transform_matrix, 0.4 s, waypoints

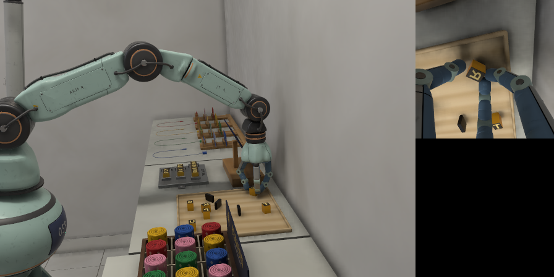R 629 101 830, 0 1 -100, 74 -67 0, 21, tips 0 -38 147, 8 4 147, -7 4 147. Base. Camera 404 -1138 1326, 6 96 -25, 99 -8 -6
matrix: 0.673 0.739 0.003 0.629 0.739 -0.673 0.005 0.101 0.006 -0.001 -1.000 0.830; gripper: 0.021; thumb: 0.000 -0.038 0.147; index: 0.008 0.004 0.147; middle: -0.007 0.004 0.147
base: 0.000 0.000 0.000

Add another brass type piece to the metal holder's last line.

matrix: 0.673 0.739 0.004 0.629 0.739 -0.673 0.005 0.101 0.006 -0.001 -1.000 0.830; gripper: 0.001; thumb: 0.000 -0.021 0.146; index: 0.007 0.004 0.147; middle: -0.007 0.004 0.146
